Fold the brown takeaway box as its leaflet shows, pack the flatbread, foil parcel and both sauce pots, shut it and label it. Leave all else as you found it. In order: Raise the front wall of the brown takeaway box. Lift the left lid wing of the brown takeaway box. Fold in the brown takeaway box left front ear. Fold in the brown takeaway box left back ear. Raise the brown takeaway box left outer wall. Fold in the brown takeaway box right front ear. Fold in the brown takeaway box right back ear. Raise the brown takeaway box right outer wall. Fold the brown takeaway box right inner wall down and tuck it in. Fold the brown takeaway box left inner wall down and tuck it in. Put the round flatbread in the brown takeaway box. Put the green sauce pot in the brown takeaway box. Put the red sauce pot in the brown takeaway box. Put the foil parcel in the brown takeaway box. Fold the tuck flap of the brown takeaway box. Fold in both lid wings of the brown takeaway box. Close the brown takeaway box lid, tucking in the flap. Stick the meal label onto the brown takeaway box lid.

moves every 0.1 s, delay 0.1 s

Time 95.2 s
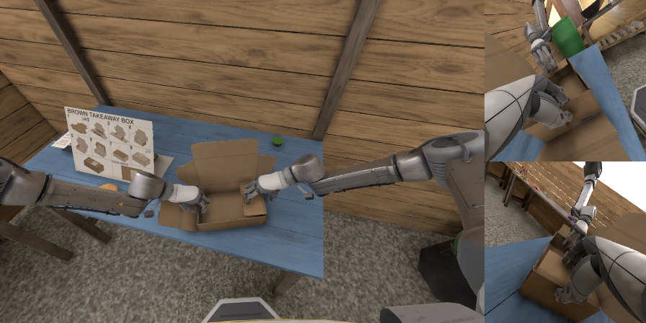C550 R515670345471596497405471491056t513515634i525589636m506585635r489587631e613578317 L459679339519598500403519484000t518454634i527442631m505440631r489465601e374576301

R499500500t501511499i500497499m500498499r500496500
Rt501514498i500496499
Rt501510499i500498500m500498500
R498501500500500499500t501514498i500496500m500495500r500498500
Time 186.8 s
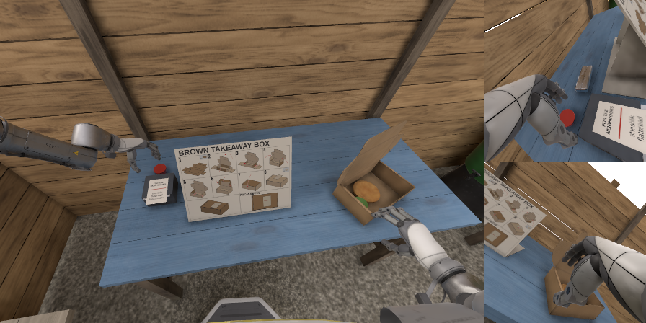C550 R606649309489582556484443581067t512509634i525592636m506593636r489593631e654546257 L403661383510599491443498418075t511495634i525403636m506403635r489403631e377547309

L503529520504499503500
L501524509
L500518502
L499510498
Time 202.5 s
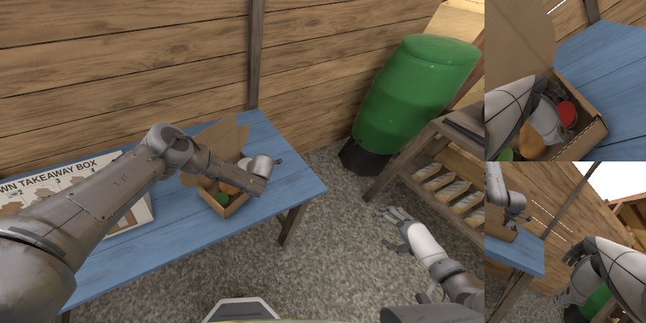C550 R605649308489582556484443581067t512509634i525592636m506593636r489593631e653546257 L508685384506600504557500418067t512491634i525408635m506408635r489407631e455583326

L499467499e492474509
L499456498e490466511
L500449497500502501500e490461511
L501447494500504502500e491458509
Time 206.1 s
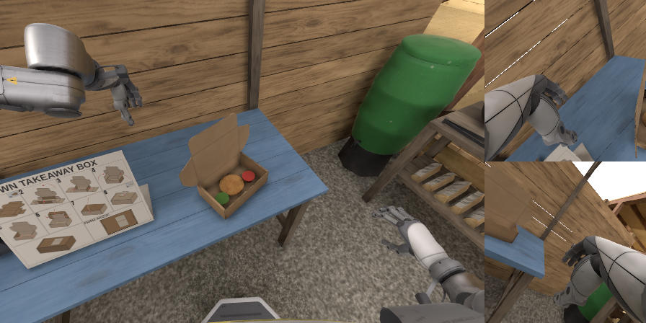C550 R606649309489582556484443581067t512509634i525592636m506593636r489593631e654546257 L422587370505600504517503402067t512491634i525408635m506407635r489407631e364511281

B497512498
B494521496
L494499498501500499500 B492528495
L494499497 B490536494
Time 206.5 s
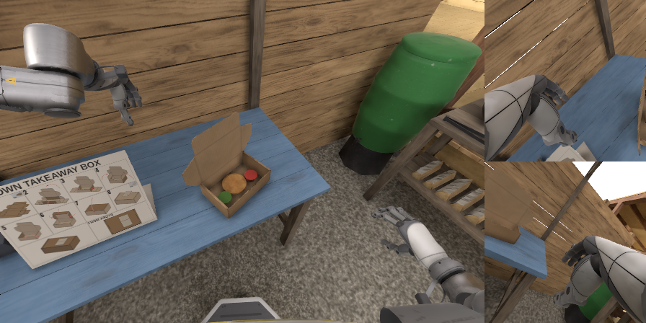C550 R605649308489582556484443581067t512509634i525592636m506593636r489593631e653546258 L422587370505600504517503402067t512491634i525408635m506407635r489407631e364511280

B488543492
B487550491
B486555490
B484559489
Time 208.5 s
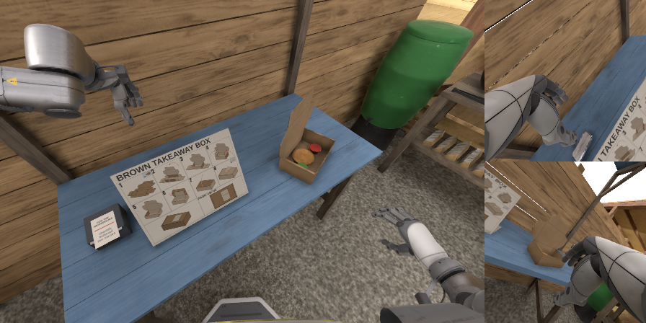C550 R606648309490582556484443581067t512509634i525592636m506593636r489593631e655546258 L423587371506600505517503402067t512491634i525408635m506407635r489407631e365511281

hold
hold
hold
hold
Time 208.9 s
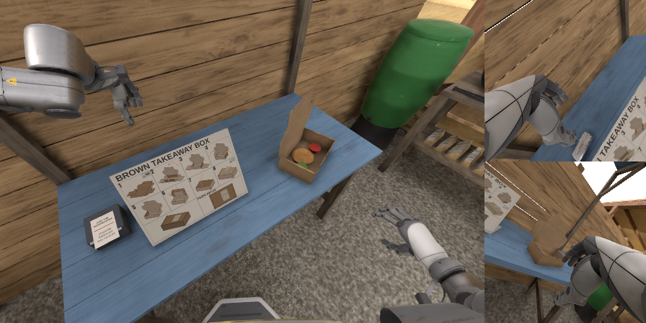C550 R605649309489582556484443581067t512509634i525592636m506593636r489593631e653546257 L422587370505600504517504402067t512491634i525408635m506407635r489407631e363511281

hold
hold
hold
hold
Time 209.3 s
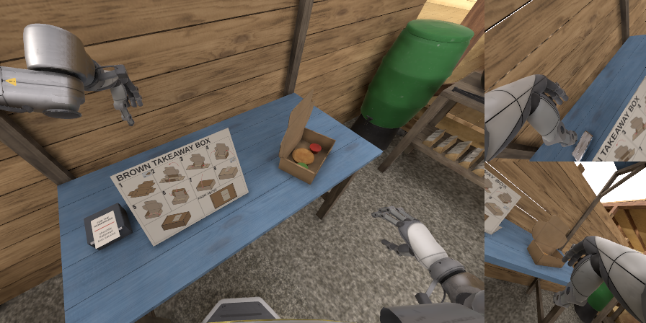C550 R606649309489582556484443581067t512509634i525592636m506593636r489593631e654546257 L422587370506600505517504402067t512491634i525408635m506407635r489407631e364511281

L496505499500500499500t500502500i500497500m500497500r500497500
L491513500500499498500t499506500i500493500m500494500r500493500
L483523501501499497500t499509500i500490500m500491500r500490500
L478531502501499495500t499508500m500492500r500492500
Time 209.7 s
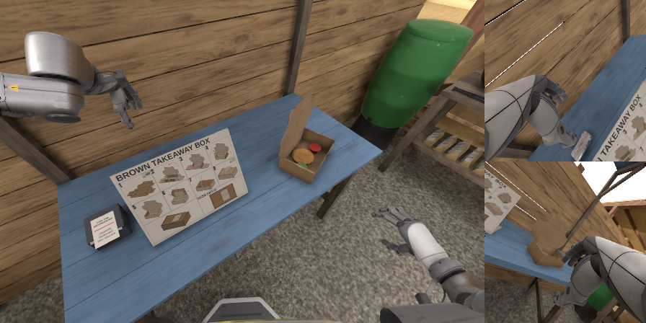C550 R606649309489582556484443581067t512509634i525592636m506593636r489593631e653546257 L420591371507600505518503402076t511495634i525403635m506403635r489402632e363513281

L475537502501498494500
L474539502502498494500
L474539502502498494500e492522497
L474539502502498494500
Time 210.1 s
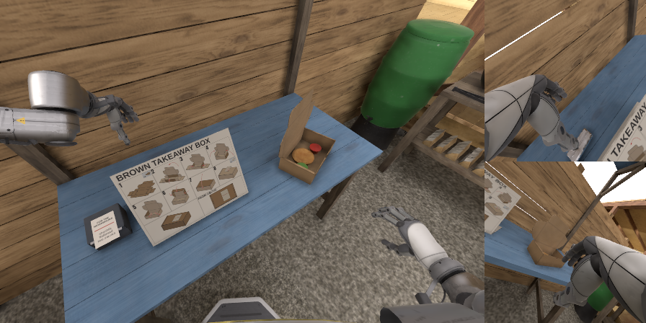C550 R606649309489582556484443581067t512509634i525592636m506593636r489593631e654546257 L410608372515599506521503402088t510501634i525397635m506397635r488396632e358522278

L474539502502498494500
L474540502501498494500
L474540503501499494500
L474540503502498494500
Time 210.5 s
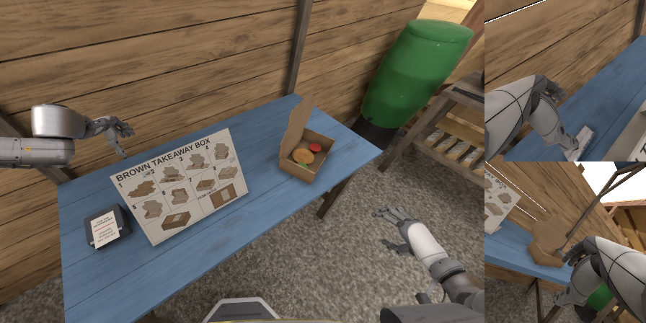C550 R606649309489582556484443581067t512509634i525592636m506593636r489593631e654546257 L399625374524597508523502403088t510501634i525397635m506397635r488396632e355533277

L476540502502498494500
L478541501501498493500
L481542500500498492500
L484544500500497491500
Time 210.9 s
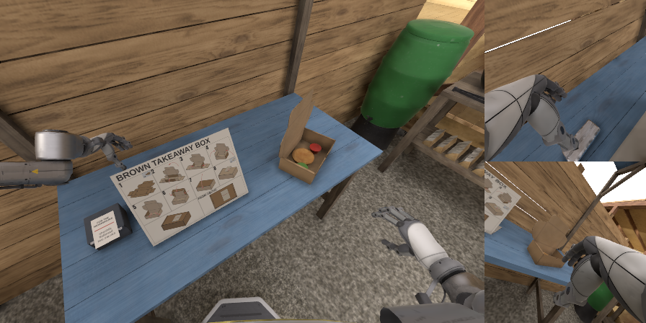C550 R606649309489582556484443581067t512509634i525592636m506593636r489593631e654546257 L390643375533594510525501403088t510501634i525397635m506397635r488396632e353547276

L486544500500496492500
L488543498500495494500
L492539497501493498500
L496535496502491502500
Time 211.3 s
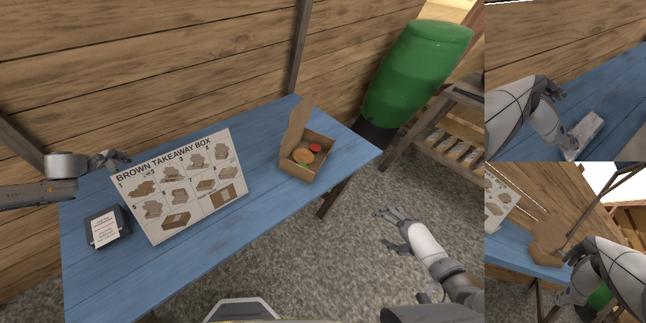C550 R606649309489582556484443581067t512509634i525592636m506593636r489593631e654546257 L384663375542590511531497405088t510501634i525397635m506397635r488396632e354566274

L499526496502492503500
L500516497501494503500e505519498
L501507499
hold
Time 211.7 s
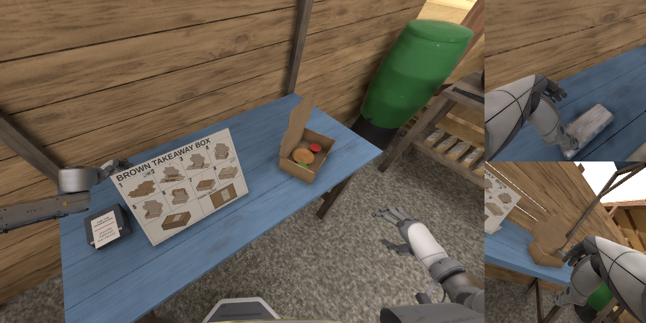C550 R606649309489582556484443581067t512509634i525592636m506593636r489593631e654546257 L383673374537591516540500409088t510501634i525397635m506397635r488396632e356580271

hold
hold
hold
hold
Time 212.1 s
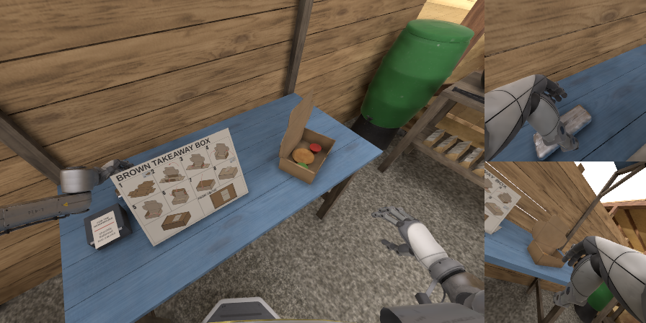C550 R606649309489582556484443581067t512509634i525592636m506593636r489593631e654546257 L384673374537591516541500409088t510501634i525397635m506397635r488396632e356580271

L500500499500499500500
L502506497500495501500
L504513495499491502500
L504516496499491502500
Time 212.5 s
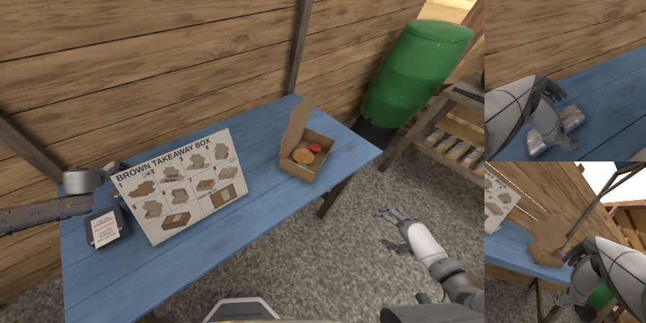C550 R606649309489582556484443581067t512509634i525592636m506593636r489593631e654546257 L384675374536592518545500411088t510501634i525397635m506397635r488396632e356582270

L503516496499494502500
L502515497500497501500
L500514498500498501500
L501511498
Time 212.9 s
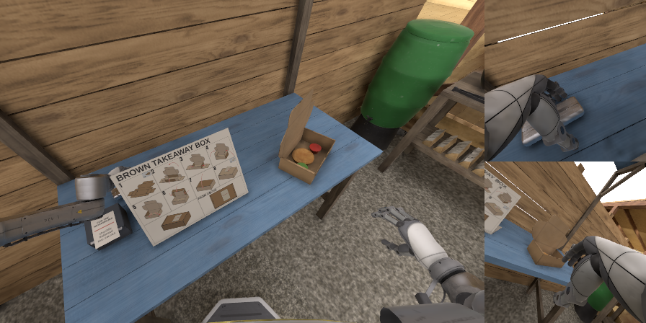C550 R606649309489582556484443581067t512509634i525592636m506593636r489593631e654546257 L385682373532593520552500415089t510501634i525397635m507396635r488396632e359588270

L500507498
L500503499
Li499501500
hold
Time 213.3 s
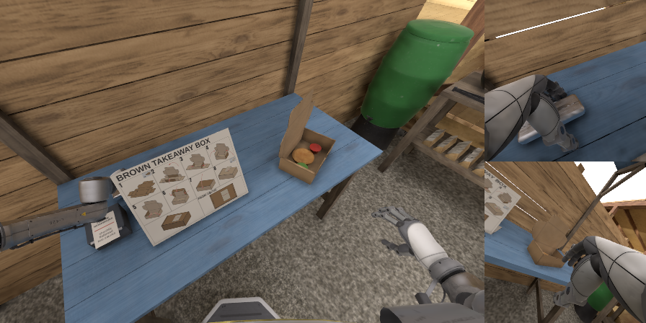C550 R606649309489582556484443581067t512509634i525592636m506593636r489593631e654546257 L385685373532593520553500415088t510501634i525397635m507396635r488396632e360592270

hold
Lt501495500i500504500m500504500r500503500
Lt501492500i500507500m500507500r500506500
Lt502489500i500510500m500510500r500509500
Lt502489500i500499500m500511500r500510500
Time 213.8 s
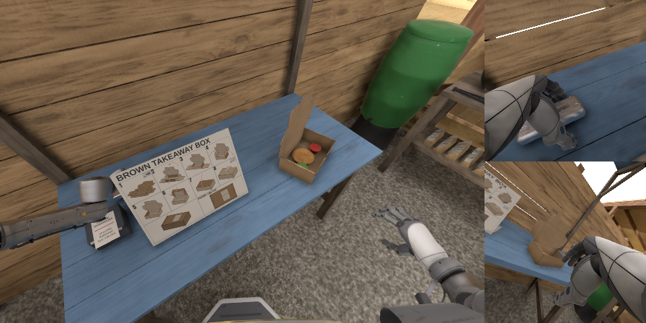C550 R606649309489582556484443581067t512509634i525592636m506593636r489593631e654546257 L385685373531593520553500415078t511495634i525402635m506402635r489401632e360591270

Lt502489500m500511500r500511500
Lt502489500m500499500r500511500
Lt502490500m500496500r500511500
Lt501491500m500495500r500500499
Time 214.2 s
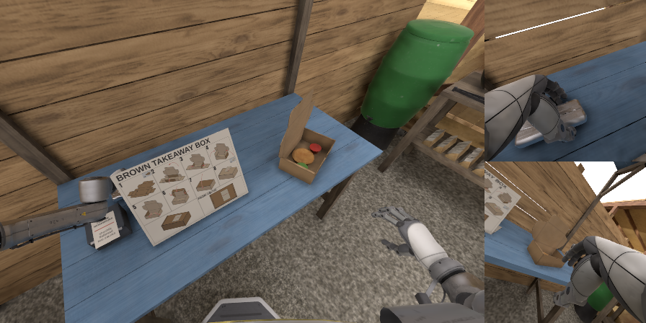C550 R606649309489582556484443581067t512509634i525592636m506593636r489593631e654546257 L385685373532593520553500415062t513482634i525399635m506409635r489413632e360591270

Lt499500500i500503500m500503500r500497500
Lt500497500i500505501m500506500
Lt500496500i500506501
Lt500494499i500505500m500505499r500501500
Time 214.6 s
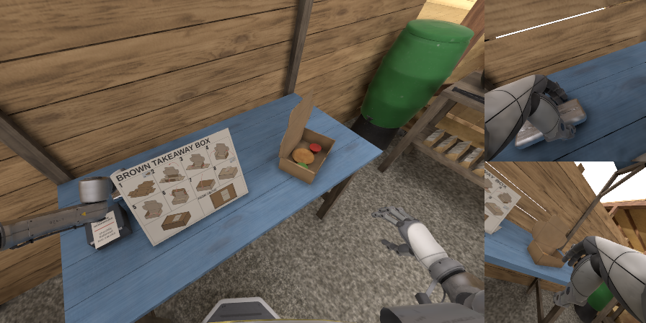C550 R606649309489582556484443581067t512509634i525592636m506593636r489593631e654546257 L385685373531593520553500415059t514480634i525402635m506409635r488411632e360591270

Lt500494499i500504500m500504500
Lt500495499i500503500m500505500
Lt500494499i500503500m500506500
Lt500494499r500501500
Lt500494499
Lt500497500m500502500
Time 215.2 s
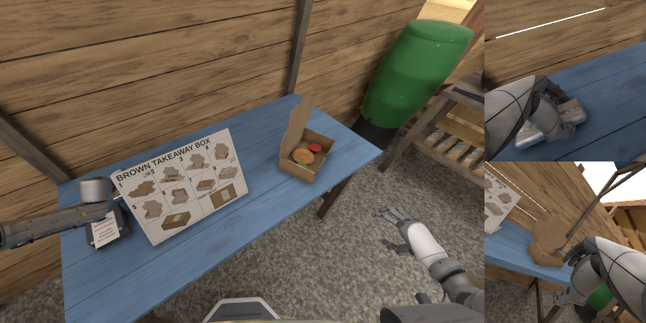C550 R606649309489582556484443581067t512509634i525592636m506593636r489593631e654546257 L385685373531593520553500415052t514478634i524410636m506412636r488412632e360591270

Lt500501500i500499500m500499500r500499500
Li500498500
Lm500499500r500498500
Lt500501500i500498500m500499500r500498500
Lt500501500i500498500m500498500r500498500
Lt499506500i500495500m500495500r500495500
Lt498512500i500493500m500494500r500494500
Lm500496500r500496500
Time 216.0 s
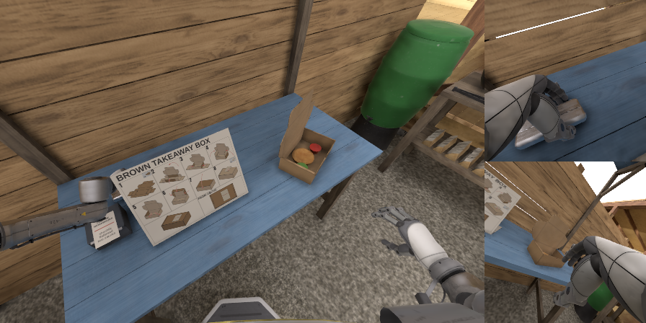C550 R606649309489582556484443581067t512509634i525592636m506593636r489593631e654546257 L385685373531593520553500415061t513483634i525404636m507407636r488407632e360591270

Li500498500
Li500501500
Lt500502500i500502500
Lt500501500i500502500
Li500502500
L499500498i500503500
L497500498500500501500
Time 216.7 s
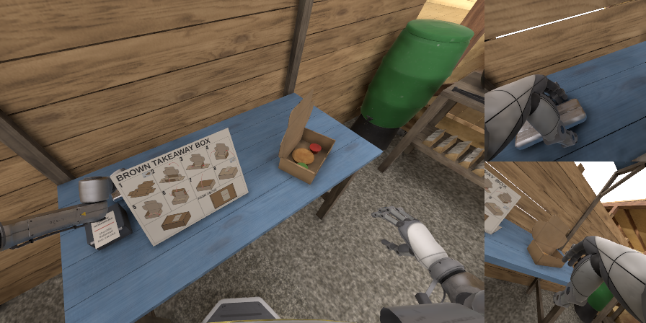C550 R606649309489582556484443581067t512509634i525592636m506593636r489593631e654546257 L385685373531593520553500415073t511493634i524403636m507404636r488404632e360591270

L495499497499499502500
L492499495497498504500
L490500494497498505500e498489507
L489500494497498505500
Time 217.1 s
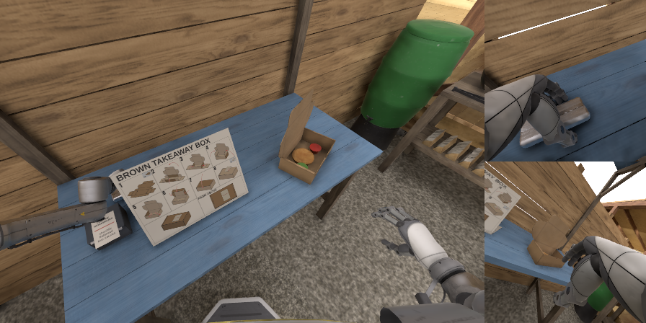C550 R606649309489582556484443581067t512509634i525592636m506593636r489593631e654546257 L383685372528594518554500416072t511493634i524405636m507404636r488404632e360590270

L490499495497498504500
L493499495498499503500
L496499497499500502500
hold
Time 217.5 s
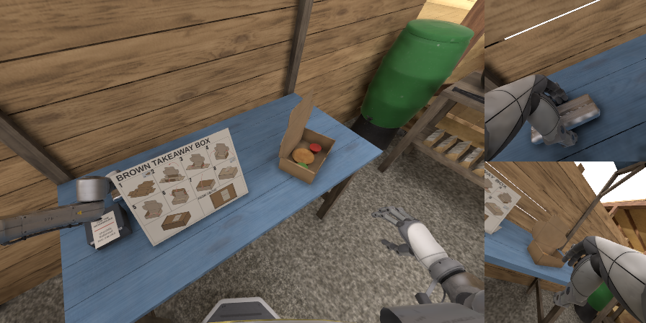C550 R606649309489582556484443581067t512509634i525592636m506593636r489593631e654546257 L378685369522596515556500417072t511493634i524405636m507404636r488404632e359586272

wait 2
Lt501497500i500502500m500503500r500503500
Lt501493500i500506500m500507500r500506500
Lt502490500i500509500m500510500r500509500
Lt502489501i500510500m500511500r500511500
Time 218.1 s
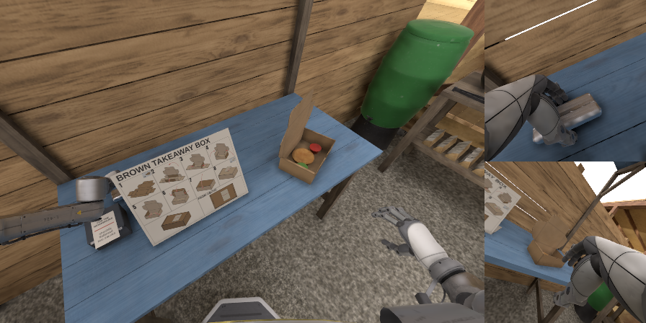C550 R606649309489582556484443581067t512509634i525592636m506593636r489593631e654546257 L378685369521597515556500417067t512490634i524407636m507407636r488407632e359586272

Lt502490500i500511499m500511499r500511500
Lt500502500i500511500m500507500r500511500
Lt500498499i500501499m500501499r500501499
Lt501492499i500500499m500500499r500501499
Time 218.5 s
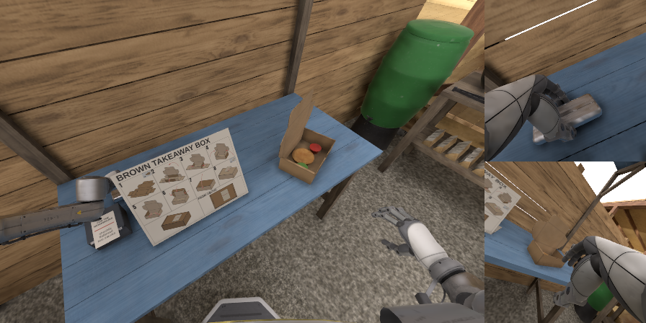C550 R606649309489582556484443581067t512509634i525592636m506593636r489593631e654546257 L378685369521597515556500417051t513485634i525418636m507418636r488418632e359586272

Lt501488499i500499499r500501499
Lt501489499i500503500m500502500r501500500
L500499499t501490499
Lt501491499
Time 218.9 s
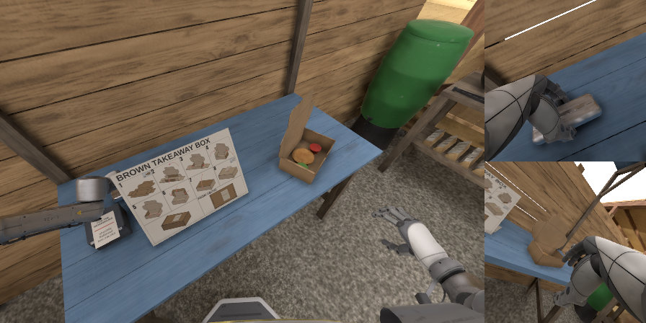C550 R606649309489582556484443581067t512509634i525592636m506593636r489593631e654546257 L378686369521597515556500417051t513483634i525417635m507417635r488417631e359586272

Lt501491499r500501500
L499497499t501491499m500503499
L499493500t501491499
L497486501
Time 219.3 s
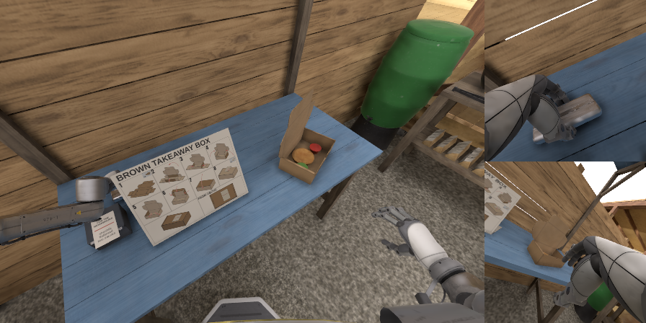C550 R606649309489582556484443581067t512509634i525592636m506593636r489593631e654546257 L378685369521597515556500417050t513483634i525417635m507417636r489416632e359586272

L496478502500499500500
L495469505500498500500
L494462509499497500500
L493457512499495500500e495467510
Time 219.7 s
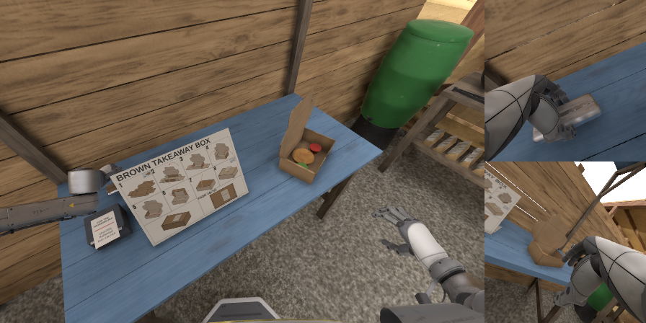C550 R606649309489582556484443581067t512509634i525592636m506593636r489593631e654546257 L376675371521597515558500418050t513483634i525417635m507417635r489416632e356580272

L493454514499494500500e497467512
L493453515499494500500e498468510
L493452515498493500500e500470511
L494452514498493500500e501472510
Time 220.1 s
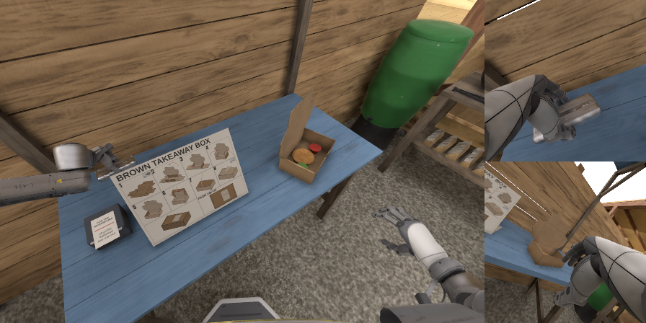C550 R606649309489582556484443581067t512509634i525592636m506593636r489593631e654546257 L373656378520597515565499424050t513483634i525417635m507417635r489416632e354566275

L496452512499494500500e501472508
L501454507
L507456498
L515458489500501500500
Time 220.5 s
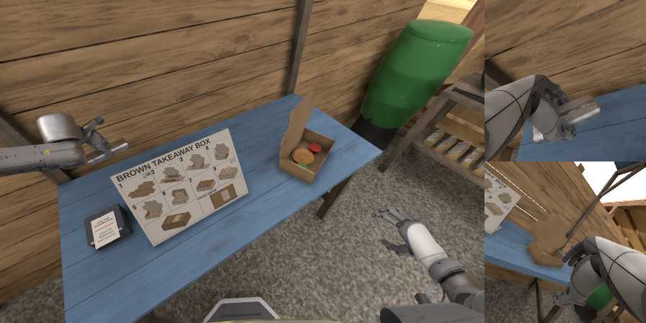C550 R606649309489582556484443581067t512509634i525592636m506593636r489593631e654547257 L372636382519597515570498429050t513483634i525417635m507417635r489416632e354554277

L521459482501503500500
L524460478501505500500
L525462477501505500500
L524463478501505500500
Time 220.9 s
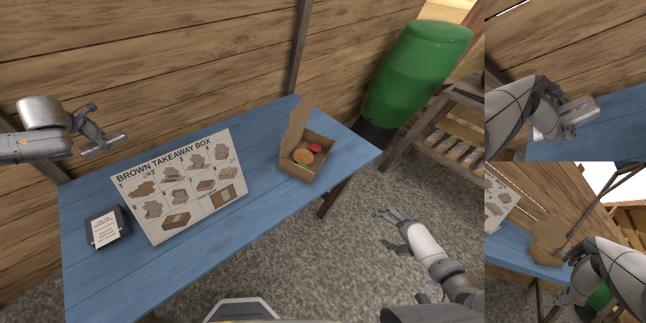C550 R606649309489582556484443581067t512509634i525592636m506593636r489593631e654547257 L381619375519597516567499426050t513483634i525417635m507417635r489416632e351544271

L523466479501505499500
L519472483500504499500
L513480488500503500500
L507488493500502500500
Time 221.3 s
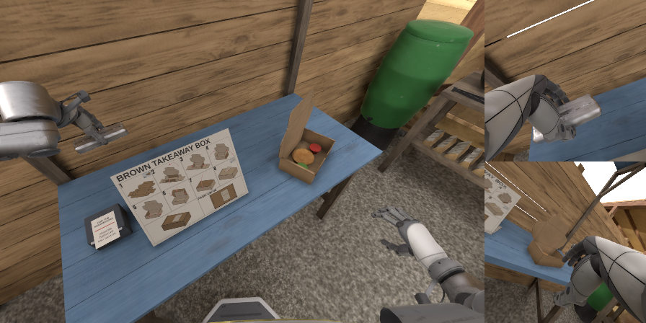C550 R606649309489582556484443581067t512509634i525592636m506593636r489593631e654547258 L390607367520597516563500422050t513483634i525417635m507417635r489416632e350537264

L503494497
hold
hold
B500499501
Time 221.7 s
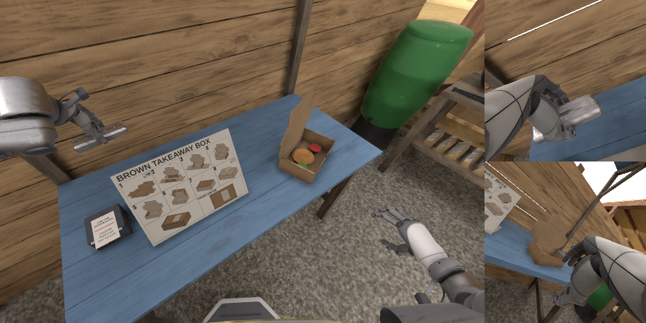C550 R606649309489582556484443581067t512509634i525592636m506593636r489593631e654547258 L392604366520597516561500421050t513483634i525417635m507417635r489416632e350535263

B500496502
B500491505
B501485508
B501480511
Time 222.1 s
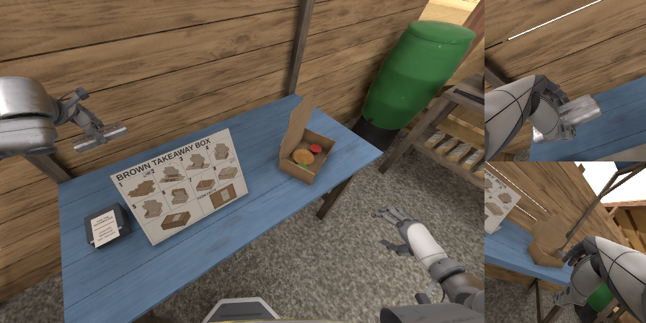C550 R606649309490582556484443581067t512509634i525592636m506593636r489593631e654547257 L392604366521597516561500421050t513483634i525417635m507417635r489416632e350535264

B501476513
B501471516
B502466518
B502462521
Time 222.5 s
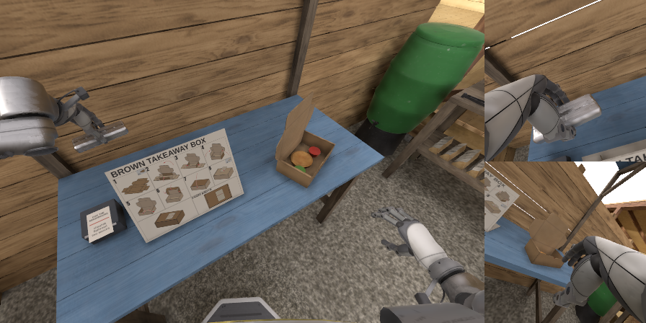C550 R606649309489582556484443581067t512509634i525592636m506593636r489593631e653547256 L392604366521597516561500421050t513483634i525417635m507417635r489416632e349535264

B502459523
B503454525
B503450527
B503447529
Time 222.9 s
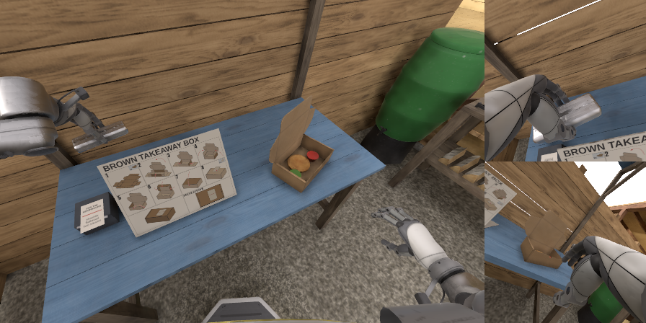C550 R606649309489582556484443581067t512509634i525592636m506593636r489593631e652547256 L392604366521597516561500421050t513483634i525417635m507417635r489416632e348535265

B503444531
B504440533
B504437534
B504435536
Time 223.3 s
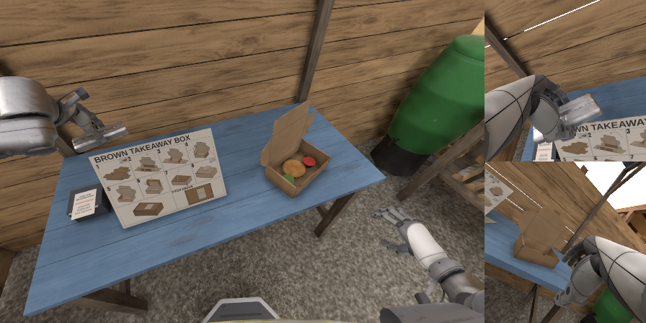C550 R606649309489582556484443581067t512509634i525592636m506593636r489593631e651547256 L392604366521597516561500421050t513483634i525417635m507417635r489416632e347535265

B504433537
B505431538
B505430538
B505429539
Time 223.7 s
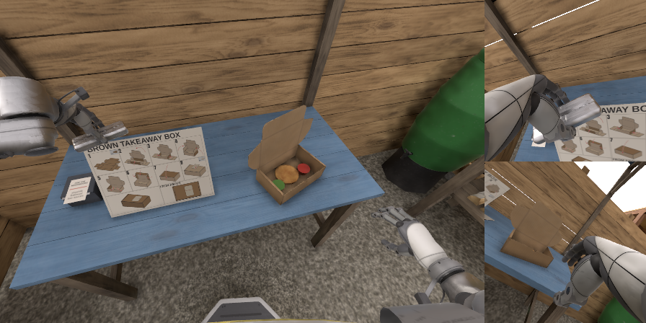C550 R606649309489582556484443581067t512509634i525592636m506593636r489593631e651547255 L392604366521597516561500421050t513483634i525417635m507417635r489416632e347536266

L500499499 B505428540
B505427541
B505427540
B505427540
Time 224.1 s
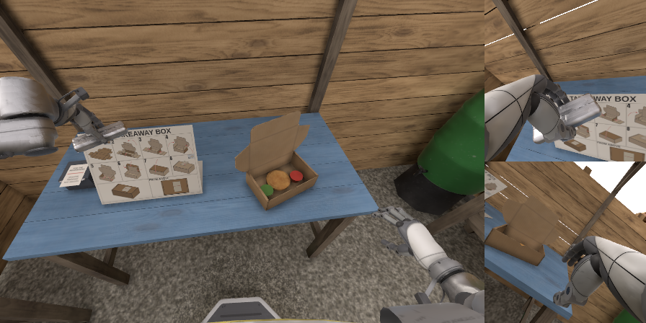C550 R606649309489582556484443581067t512509634i525592636m506593636r489593631e651547255 L392604366521597516561500421050t513483634i525417635m507417635r489416632e346535265

B505427540
B505428540
B505430538
B505432537
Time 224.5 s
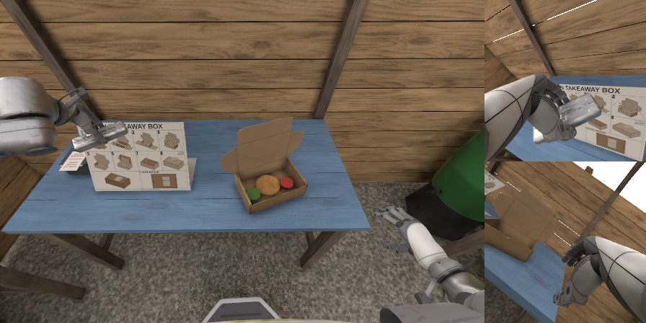C550 R606649309489582556484443581067t512509634i525592636m506593636r489593631e650547255 L391604366520597516561500421050t513483634i525417635m507417635r489416632e346536265

B505433537
B504435536
B504438534
B504441533
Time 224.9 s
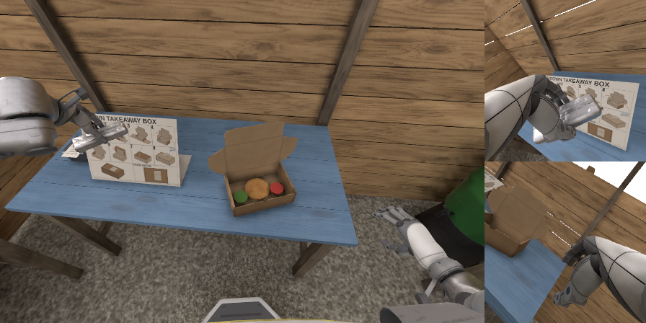C550 R606649309489582556484443581067t512509634i525592636m506593636r489593631e651547255 L391604366520597516561500421050t513483634i525417635m507417635r489416632e347535265

B503443531
B503446529
B503450527
B503455526
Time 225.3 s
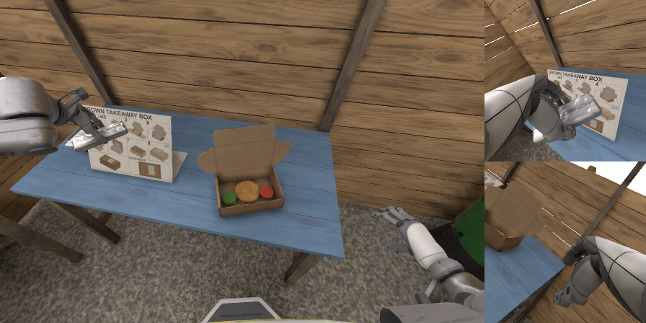C550 R606649309489582556484443581067t512509634i525592636m506593636r489593631e654547258 L391604366520597516561500421050t513483634i525417635m507417635r489416632e349535263

B502458523
B502462521
B502467518
B501472516
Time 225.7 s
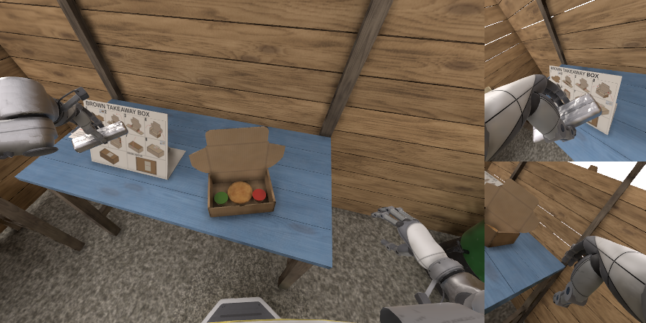C550 R605649309489582556484443581067t512509634i525592636m506593636r489593631e652547256 L391604366520597516561500421050t513483634i525417635m507417635r489416632e348535264

B501476513
B501480511
B501485508
B500491505
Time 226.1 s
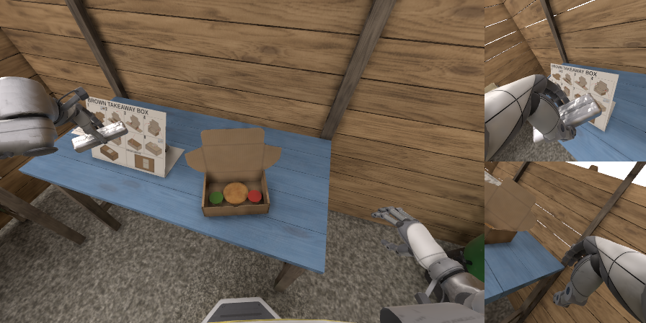C550 R605649309489582556484443581067t512509634i525592636m506593636r489593631e653547257 L391604366520597516561500421050t513483634i525417635m507417635r489416632e349535263

B500496502
hold
hold
hold
